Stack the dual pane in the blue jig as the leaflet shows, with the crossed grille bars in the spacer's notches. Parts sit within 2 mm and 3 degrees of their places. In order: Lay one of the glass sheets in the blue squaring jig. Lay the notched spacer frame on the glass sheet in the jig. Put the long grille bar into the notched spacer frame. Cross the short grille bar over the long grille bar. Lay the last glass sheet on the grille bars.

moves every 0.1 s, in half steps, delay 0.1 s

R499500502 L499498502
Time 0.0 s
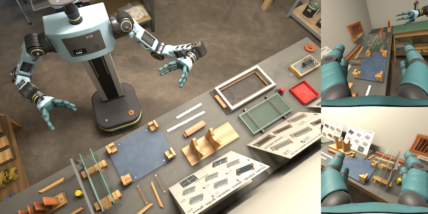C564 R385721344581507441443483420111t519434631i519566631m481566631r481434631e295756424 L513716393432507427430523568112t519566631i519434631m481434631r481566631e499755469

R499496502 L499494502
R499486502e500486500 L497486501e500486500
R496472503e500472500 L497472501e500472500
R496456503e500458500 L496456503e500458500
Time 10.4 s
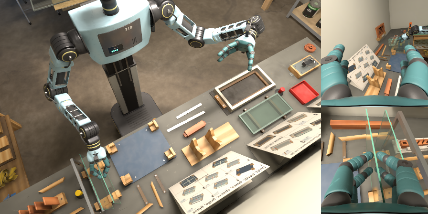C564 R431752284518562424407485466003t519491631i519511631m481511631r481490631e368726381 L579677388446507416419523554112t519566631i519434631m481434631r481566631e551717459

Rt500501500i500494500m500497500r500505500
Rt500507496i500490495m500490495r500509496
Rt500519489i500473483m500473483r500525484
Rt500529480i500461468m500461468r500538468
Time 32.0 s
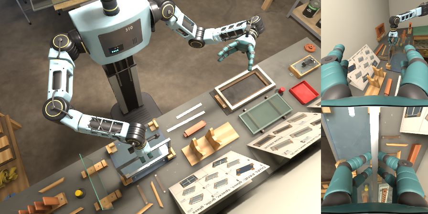C564 R479739305508599485550483415005t519490630i519511631m481511630r481490630e399680332 L579677388446507416419523554112t519566631i519434631m481434631r481566631e551717460

R467524553476500485500t500514493i500474485m500477487r500522488
R457528568471500482500t500514494i500475486m500478488r500522489
R449538582469500481500r500521489e427514515
R443554588467500480500
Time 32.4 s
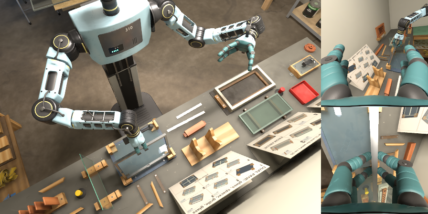C564 R475743313516594471547467418005t519489630i519511631m481511630r481489631e389682334 L579677388446507416419523554112t519566631i519434631m481434631r481566631e551717460

R444568587467500480500t500514494i500476487m500479489
R449578580467498480500t500514494m500480490
R455590572467500480500i500478488m500481491
R461598564467500480500m500482491
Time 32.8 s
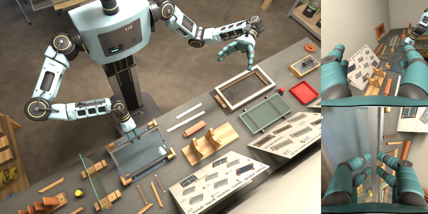C564 R466754328528583452542445428006t518488631i519510630m481510629r481488631e378688338 L579677388446507416419523554112t519566631i519434631m481434631r481566631e551717460

R467600551469500481500e500570533
R474598541470498484500i500480490m500484492e510566531
R480584528475498486500e516556527
R486568520482500492500t500517492i500482491m500486493
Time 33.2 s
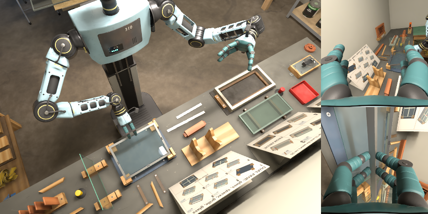C564 R461770338537568437534427441006t518486632i519509629m481509628r481486632e377701344 L579677388446507416419523554112t519566631i519434631m481434631r481566631e551717460

R490550511487500494500
R492538507489500495500i500483492m500487495r500525486
R494528504491498496500
R496520505493500497500t500513495i500487495m500490497r500520491
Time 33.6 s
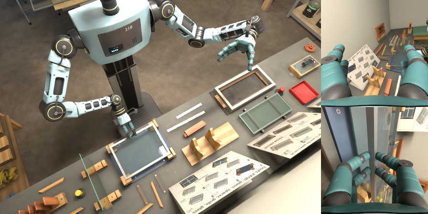C564 R459780340541558430529419449006t518486632i519509629m481508628r481486632e380708348 L579677388446507416419523554112t519566631i519434631m481434631r481566631e551717460

R496512503496500498500t500505499i500495499m500497499r500507498
R497506501t500499500i500501500m500501500r500499500
Rt500497499i500503500m500503500r500497499
Rt500497499i500504500m500504500r500497499
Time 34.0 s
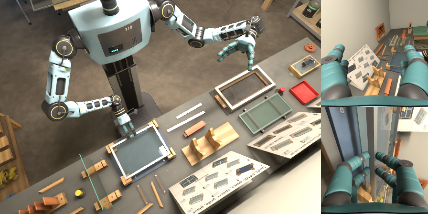C564 R459783341542555428528416453009t518484633i519509629m481509628r481484633e381710349 L579677388446507416419523554112t519566631i519434631m481434631r481566631e551717460

hold
Rm500501500
Ri500499500m500498500
Rt500497500i500502501m500501501r500497500
R499498497505500503500t500498499i500504501m500504502r500498499
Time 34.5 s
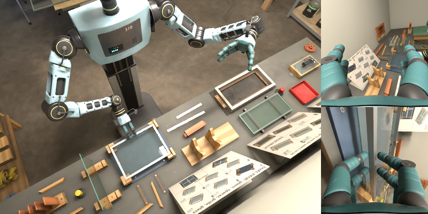C564 R459783341542555428528417452015t518481632i519513629m481512628r481481632e381710349 L579677388446507416419523554112t519566631i519434631m481434631r481566631e551717460

R500496496512500508500t500497499i500508501m500509502r500497499
R501496494519500511500i500507501
R503494493525500516500t500496500i500508501m500509501r500496499
R504496491529500518500t500497500r500496499e504468478
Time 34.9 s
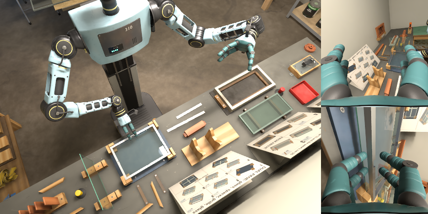C564 R459783340539563433532422446025t518478631i519520631m481519630r481478631e380707347 L579677388446507416419523554112t519566631i519434631m481434631r481566631e551717460

R504496491530500516500
R502498496521500512500
R499500502r500500501
R496504505r500501501
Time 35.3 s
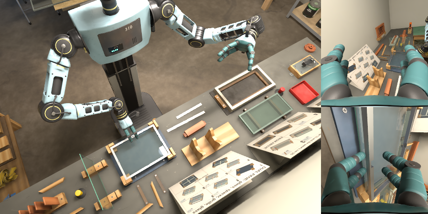C564 R460783339533576443538434435032t518475631i519524631m481524631r481474631e380703345 L579677388446507416419523554112t519566631i519434631m481434631r481566631e551717460

R495506506
R495506506
R495506506t500501500
R491504509
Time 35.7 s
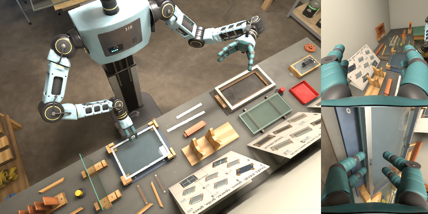C564 R460784339532577444539436434033t518475631i519524631m481524631r481475631e381704345 L579677388446507416419523554112t519566631i519434631m481434631r481566631e551717460

R490502513
hold
R495498506
hold
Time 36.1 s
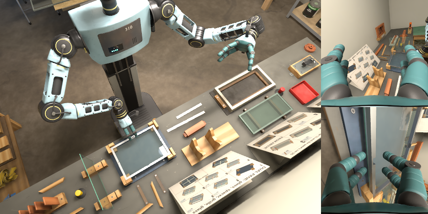C564 R459784341532577444539436434032t518476631i519524631m481524631r481475632e380704345 L579677388446507416419523554112t519566631i519434631m481434631r481566631e551717460

hold
R497500501
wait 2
R497500501
R496502500
hold
